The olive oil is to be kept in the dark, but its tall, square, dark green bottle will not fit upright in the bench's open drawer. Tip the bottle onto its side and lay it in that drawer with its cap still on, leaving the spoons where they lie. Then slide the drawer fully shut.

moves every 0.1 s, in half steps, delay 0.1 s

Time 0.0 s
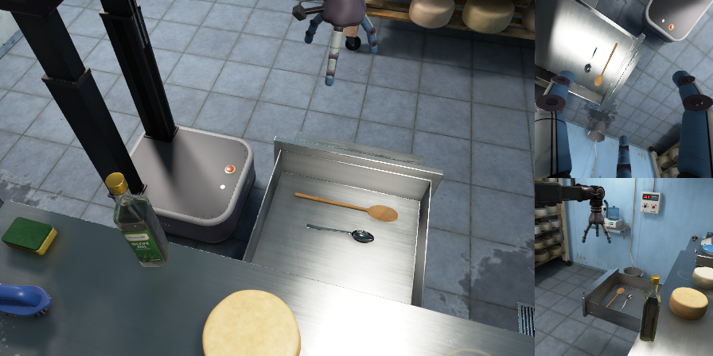C554 R535644435500600500528500596142t500418647i571541647m429541647e515583450

hold
R496500496498504498500
R487500489494508496500
R474498478488516495500
R464498471481522493500
R453496463477526490500
R447492458475530488500
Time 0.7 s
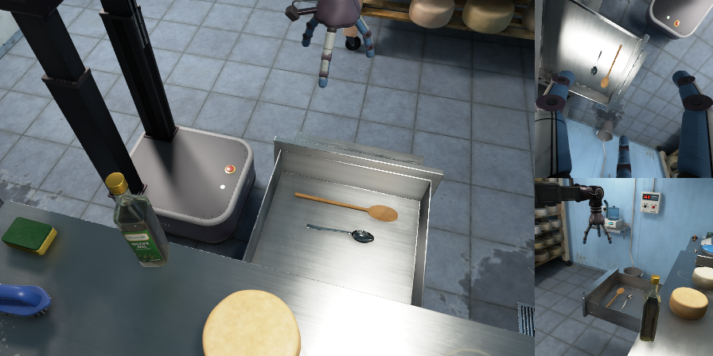C554 R532644432502600494535505593142t500418647i571541647m429541647e510583451

R443490454471532488500
R440486452471534488500
R441484454471534486500
R439480454471536486500
R437478455471536486500
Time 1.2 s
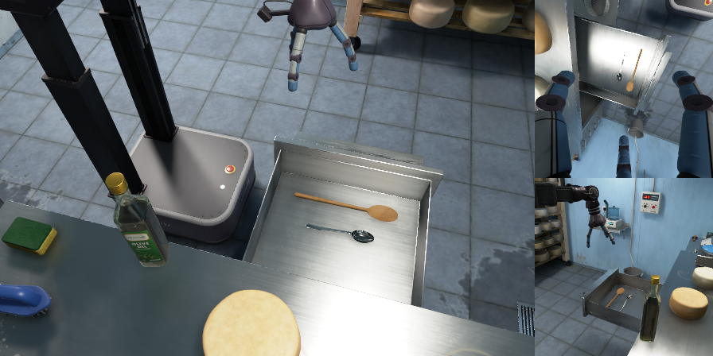C554 R520642421508596474557518580142t500418647i571541647m429541647e496583454

R437474455469534488500
R437472455469534488500
R435470455469534488500
R433468455471534486500
R433466457471534486500
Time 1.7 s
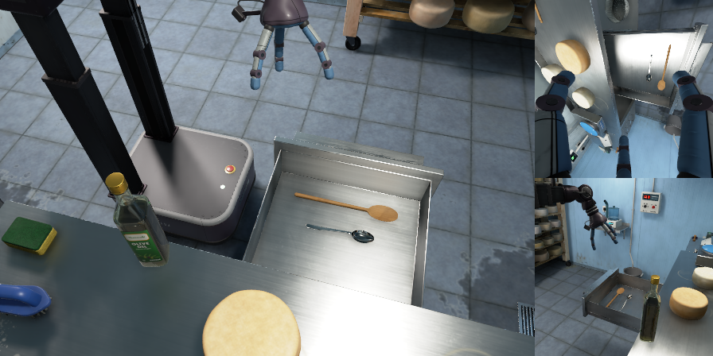C554 R508637412507588454576526560142t500418647i571541647m429541647e484583458

R433464457471534488500
R433462457469536488500
R431460457469536488500
R429458457469534486500
R427456457469534486500
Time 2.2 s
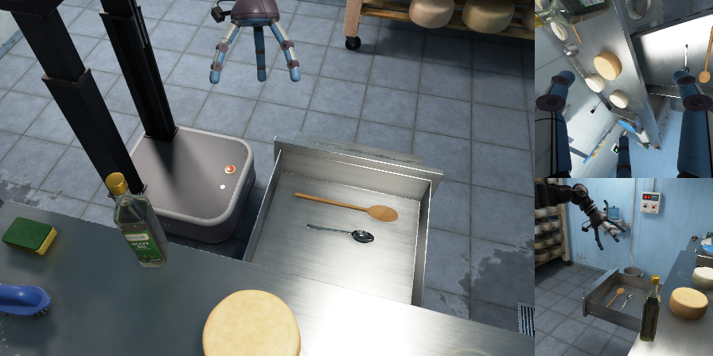C554 R492628401500574433591527530142t500418647i571541647m429541647e475583460

R427456457469534488500
R425454457469534488500
R425454457471534488500
R423454458469534486500
R421454458469534486500
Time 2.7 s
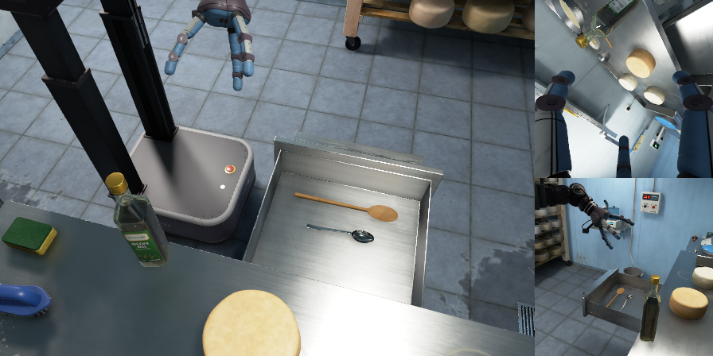C554 R475619391488559420598521501142t500418647i571541647m429541647e467583460

R421454460469534486500
R419454460471534488500
R423458462471532488500
R429462465475530490500
R442468472479524491500
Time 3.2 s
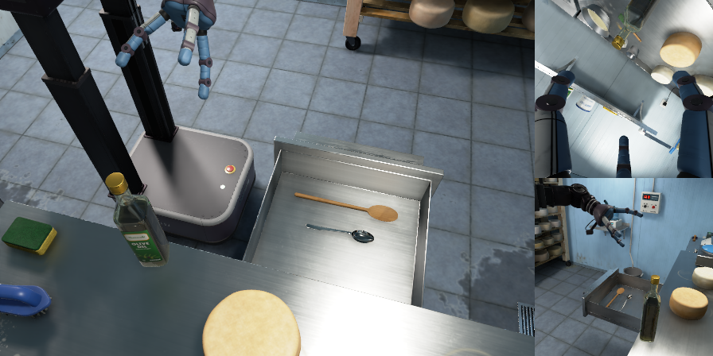C554 R458609382472543414596509473142t500418647i571541647m429541647e461583456

R456476479483518493500
R471484488490512495500
hold
hold
R500498498
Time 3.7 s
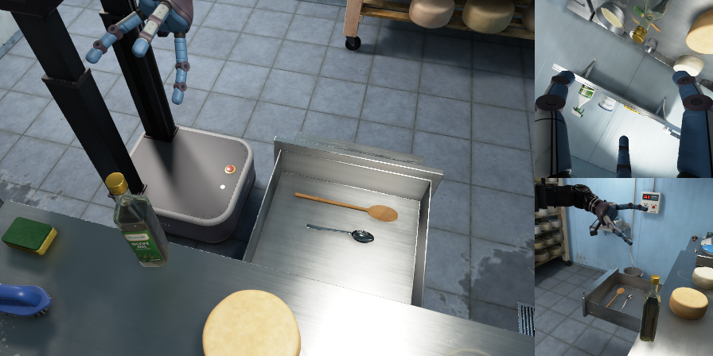C554 R449604378463535414592500461142t500418647i571541647m429541647e458583452

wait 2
R500500500500500500500
R500504500
R500510500e500512500
R500520500e500522500
R500530500e500532500
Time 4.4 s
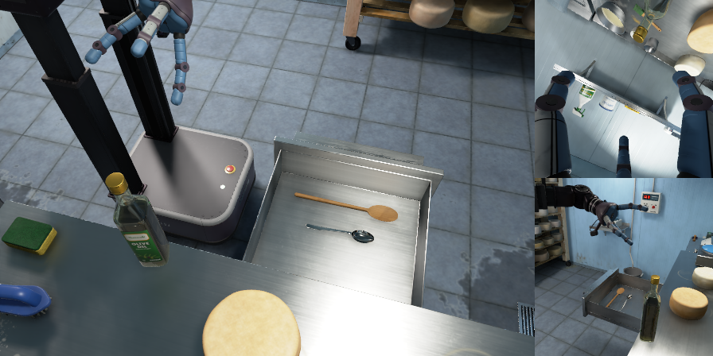C554 R448605378463535414592500460142t500418647i571541647m429541647e458583452

R500540500e500542500
R500550500e500548500
R500558500e500554500
R500566500e500556498
R500568500e500556498
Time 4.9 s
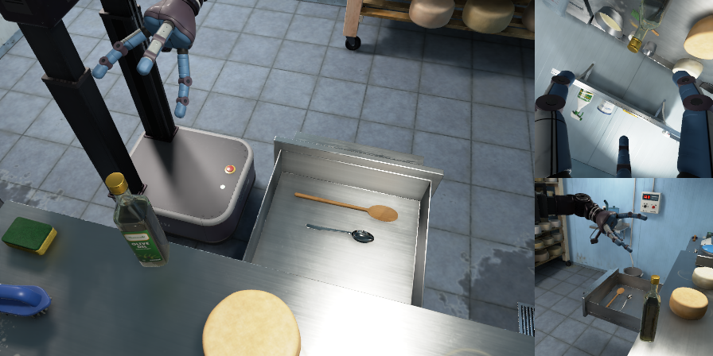C554 R448613378463535414592500460142t500418647i571541647m429541647e458592452

R500566500e500556498
R500566500e500556498
R500562500e500556500
R500564500e500556500
R500562500e500556500
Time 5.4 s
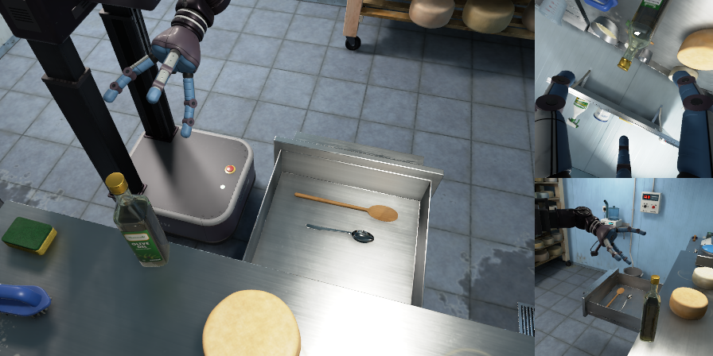C554 R448627378463536414592500460142t500418647i571541647m429541647e458604452

R500562500e500556500
R500562500e500556500
R500564500e500556500
R500564500e502556500
R500564500e502556500
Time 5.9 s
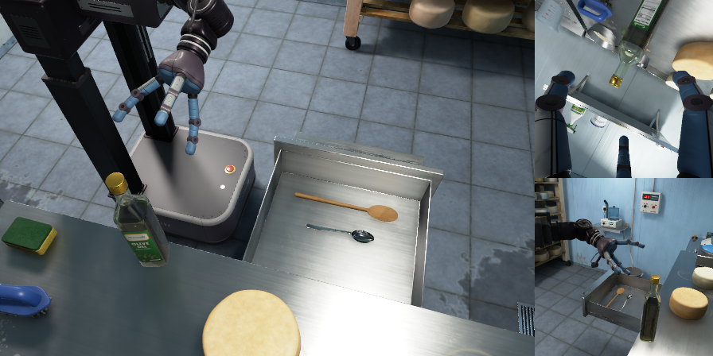C554 R448639378463536414592500460142t500418647i571541647m429541647e458617452

R500560500e502556500
R500560500e502556500
R502560500e502556500
R502564500e502556500
R500564500e500556500
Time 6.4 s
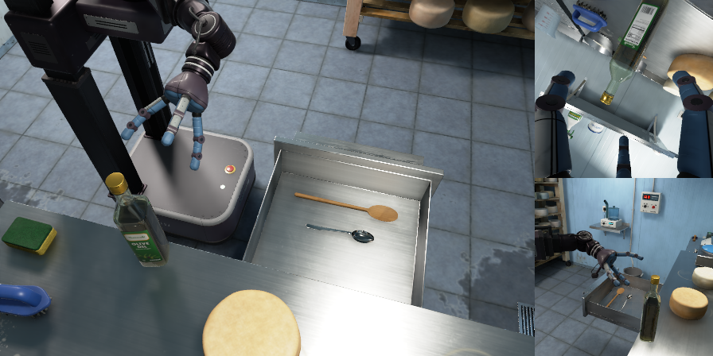C554 R448651378463536414592500460142t500418647i571541647m429541647e458629452

R500562500e500556500
R500562500e500556500
R500560500e500556500
R500562500e500556500
R500562500e500556500
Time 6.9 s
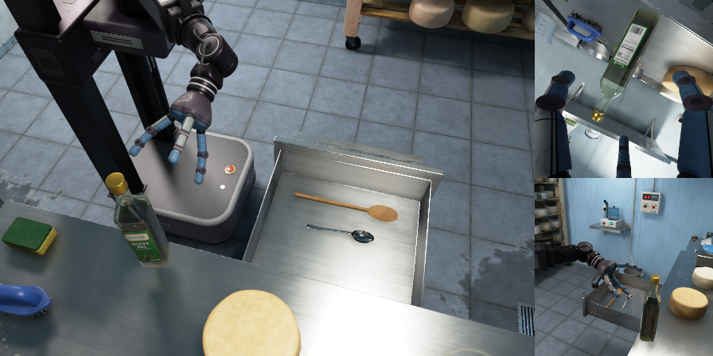C554 R449664378463536414592500460142t500418647i571541647m429541647e458642452

R500562500e500556500
R500562500e500556500
R500562500e500556500
R500558500e500556500
R500552500e502556502
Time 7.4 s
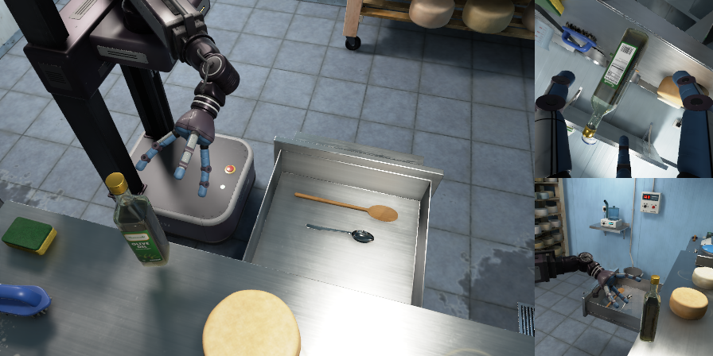C554 R448676378463536414592500460142t500418647i571541647m429541647e458654452

R500544500e502552502
R500534500e502538502
R500522500e500524502
Re500512500
hold
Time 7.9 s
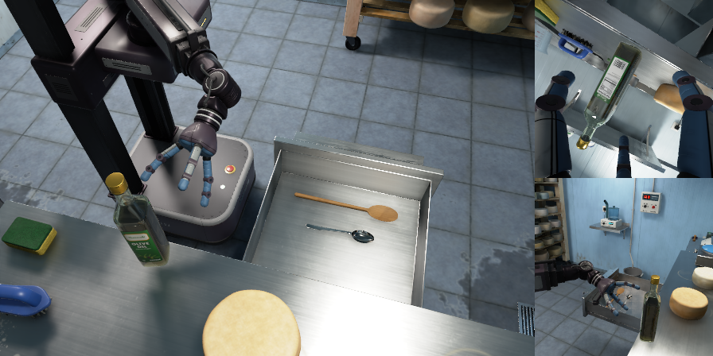C554 R448685378463535414592500460142t500418647i571541647m429541647e458664452

hold
R484500477500492500500
R469500454500482500500
R455502429500470500500
R452502417500464500500
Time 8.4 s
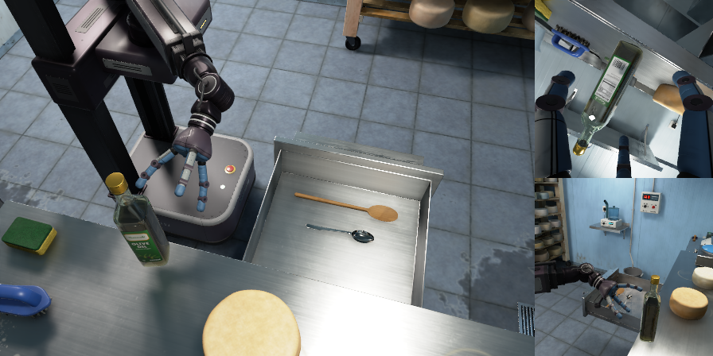C554 R446686373468535412594500466142t500418647i571541647m429541647e455664450

R454500417500460500500
R458500425500460500500
R468498440498462500500
R477498456498468500500t500503500i498499500m502499500
R486498473498476500500t500508500i493496500m507496500
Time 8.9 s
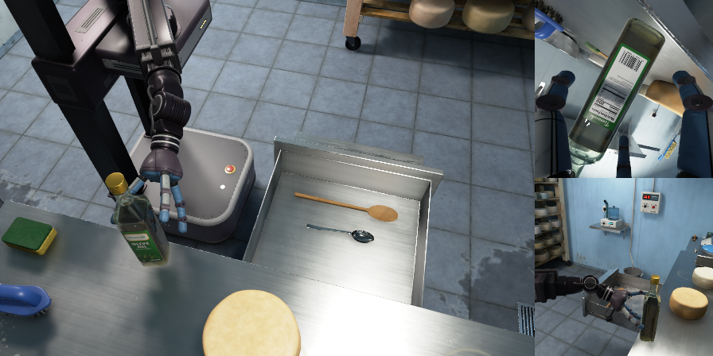C554 R438686357494535407600500494142t500418647i571541647m429541647e437664439

R493498484498482500500t500512500i490494500m510494500
Rt500510500i491495500m509495500
Rt500508500i491495500m509495500
Rt500506500i491495500m509495500
Rt500505500i491495500m509495500
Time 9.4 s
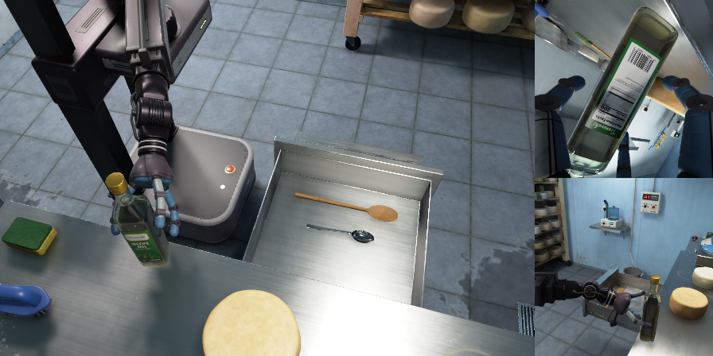C554 R437686354504535406600500504117t500433647i557533647m443533647e430664436

Rt500506500i491495500m509495500
Rt500507500i491495500m509495500
Rt500507500i491494500m509494500
Rt500508500i490494500m510494500
Rt500508500i490494500m510494500
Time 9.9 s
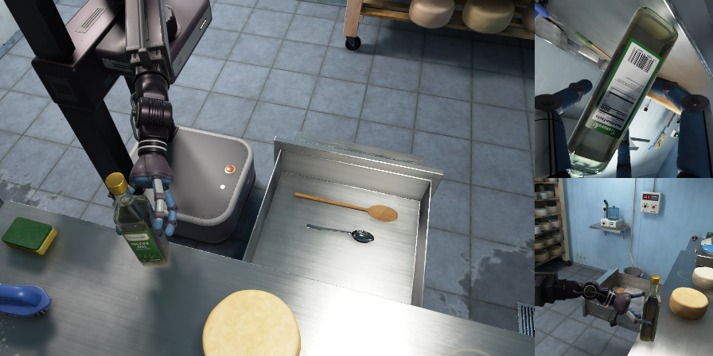C554 R437686354504535406600500504089t500443647i544525647m456525647e430664436

Rt500508500i490494500m510494500
Rt500503500i500500499m499500500
Rt500508499i488492497m512492497
Rt500520496i475484490m526484490
Rt500530493i465478484m536478483
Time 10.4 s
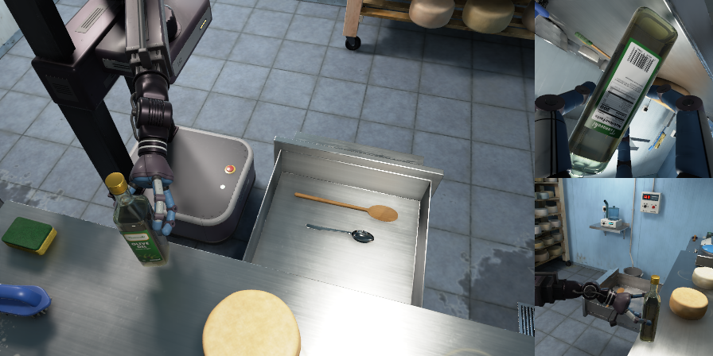C554 R437686354504535406600500504072t500448647i534521646m466521647e430664436

Rt500531493i473480487m527479486
Rt500539489i479478488m521477488
Rt500536491i488477492m514476491
Ri489476491m513475490
Ri490475491m512474490
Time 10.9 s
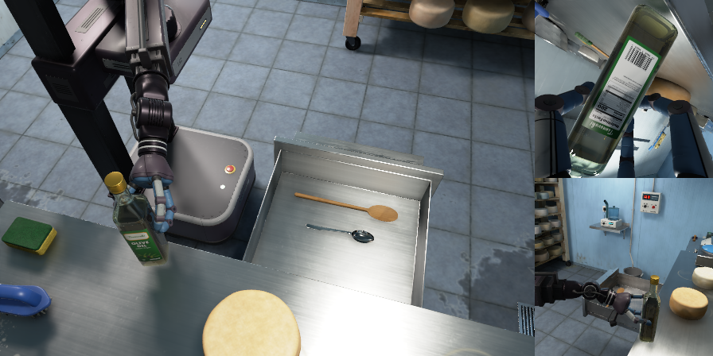C554 R437686354504535406600500504053t500448646i517519643m481519643e430664436

hold
R500496500i492475491m511474490
R500482500i493474492m510474490e498484500
R500464500i494474492m509473490e498466500
R500444500i494475492m507473491e498450500
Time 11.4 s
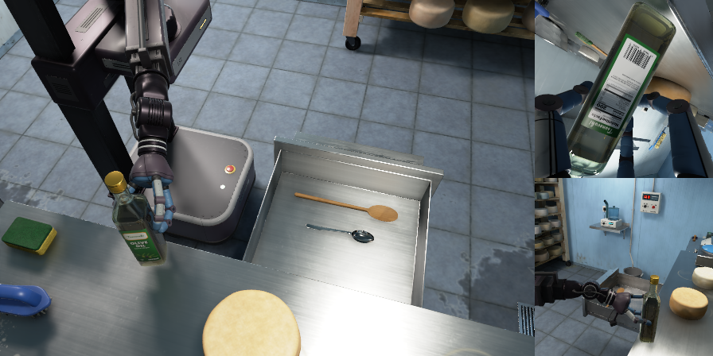C554 R437685354504535406600500504053t500446646i519516644m482517643e430664437

R500436502i493475491m504473491e500444502
R500438502i494475492m503473492e500442502
R500450502500500502500e500454502
Ri495475492m502473492
hold
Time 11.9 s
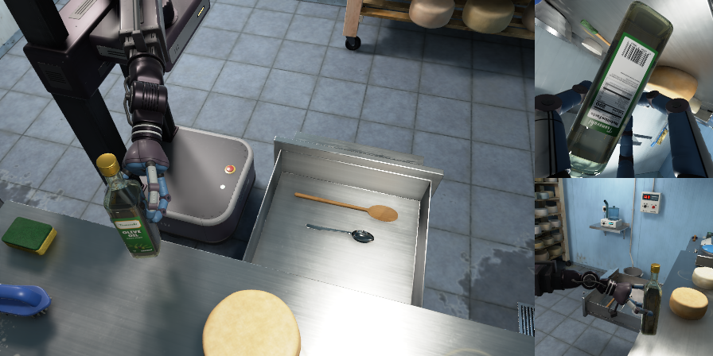C554 R437673354504534406600500504053t500445646i520515644m482516644e430653436

hold
R500498502
R509498507500502496500
R521496513499506488500
R536498519500510478500
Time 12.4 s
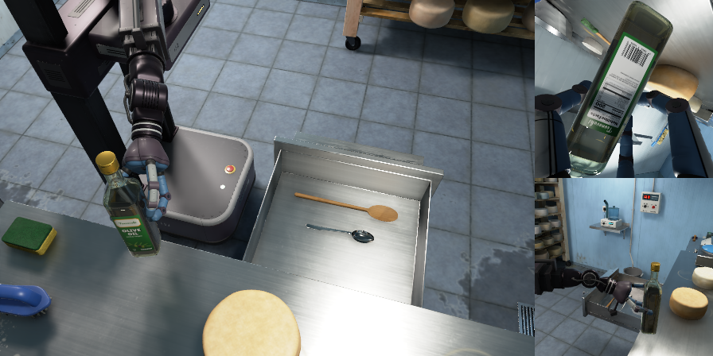C554 R437673355503534406600498503053t500445646i520515644m482516644e430651437

R546498525500514472500
R556502528502516466500
R562504530503518462500
R568508529507518457500
R568512529507518457500
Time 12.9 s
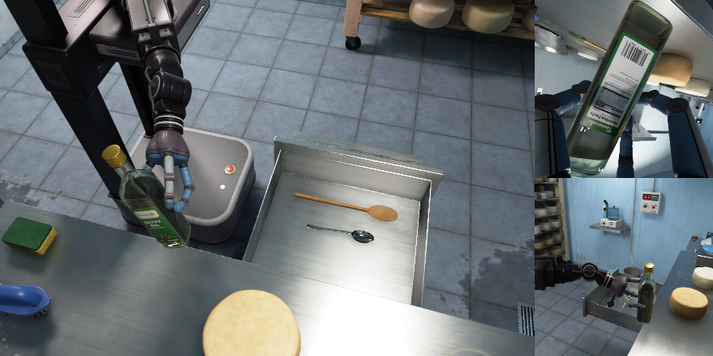C554 R447673359501535406597478493053t500444646i520514644m482516644e438651441

R570516527509516457500i494476491m501474493
R570520525511516457500
R572522521513516457500
R572524519515516457500
R573528517517514459500
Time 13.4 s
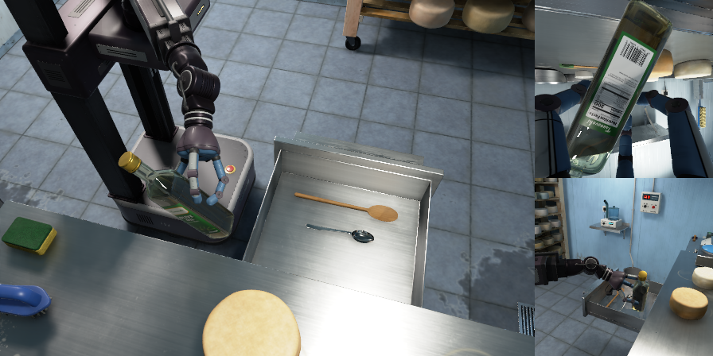C554 R463677365502542409582447477053t500443646i520513644m482515644e450651443

R573530515519514459500
R575532513521512460500
R575532509523512460500
R575534507525512460500
R575536505527512462500
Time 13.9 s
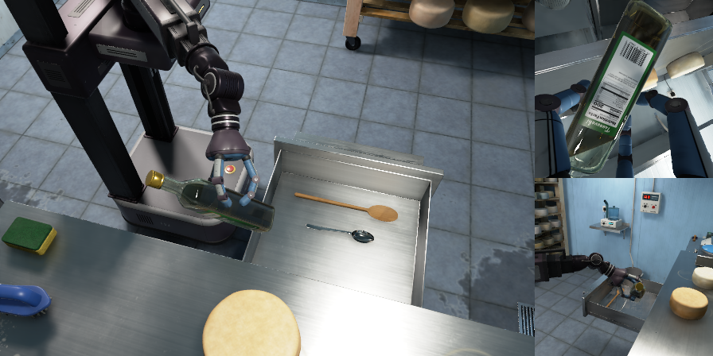C554 R479684367508554416559430461053t500443646i520513644m481514644e461651441

R574538503527512464500
R574538499530512466500
R574538497530514466500t500541491i496478492m501476492
R574536495532514468500
R574536493534514469500
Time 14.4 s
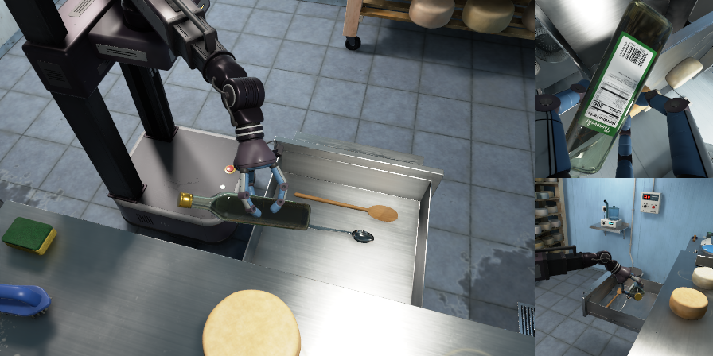C554 R494692368515566426538427443053t500442646i519513644m481514644e471651434

R571534489536514471500
R571534487536514473500
R571532485538514473500
R571530483538516475500
R569528481540518477500
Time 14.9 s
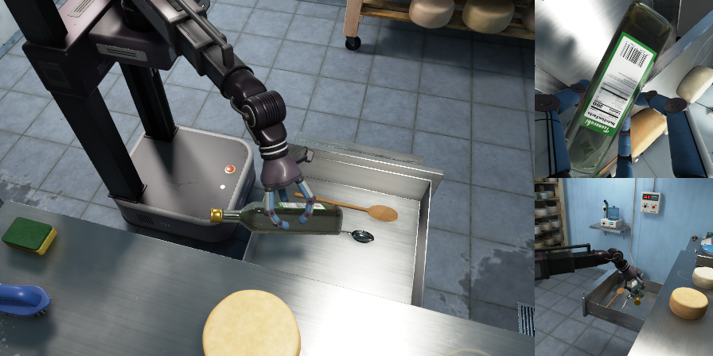C554 R511700365525580445514441420053t500442646i519512644m480513644e481651422

R569526479541518481500
R567524477541518481500
R566520475541520483500
R564518473541522485500
R564516473541522489500
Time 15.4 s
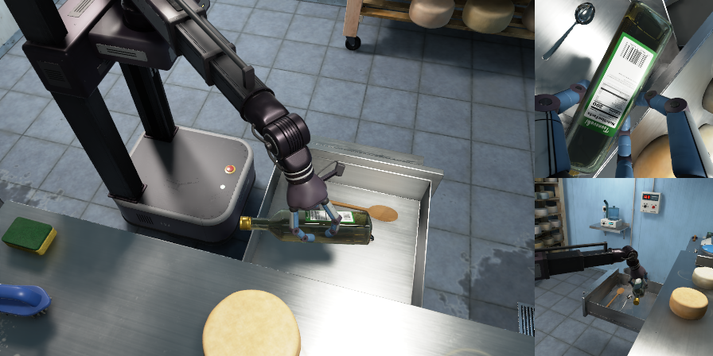C554 R526706361530589466494466406054t500442646i518513644m480513644e493651405

R562514471541524489500t500541491i498478493m503477492
R554510474537522491500
R546506477532520494500
R535504481526516496500
R527502488520512497500
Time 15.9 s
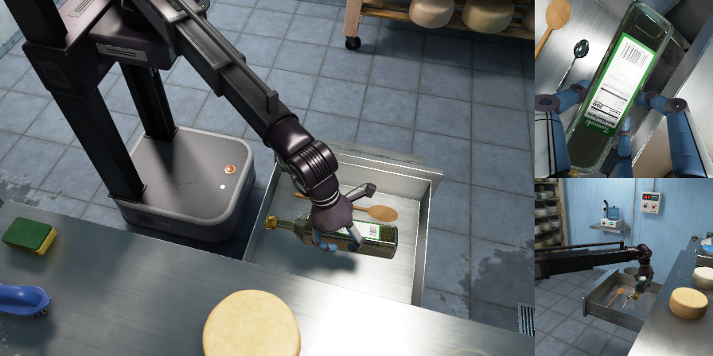C554 R539709356533593486477493403054t500442646i518513644m480513644e504651387

R516500493
hold
R500498500504502500500
hold
R498500500502500500500
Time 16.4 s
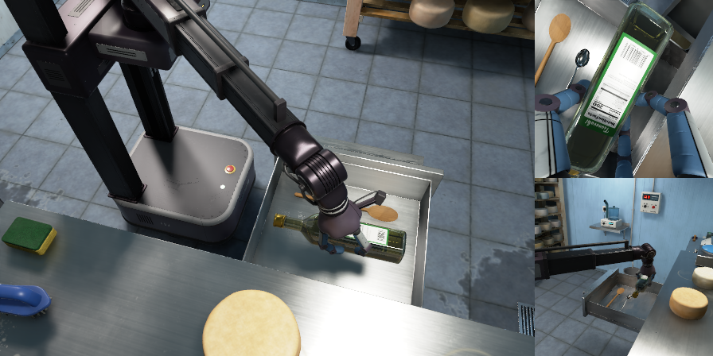C554 R541709354533594491473500404054t500442646i518513644m480513644e507651381

hold
R498502502e496508502
R498510502e496516502
R498524500i499478494e496530502
R498538500e498540500
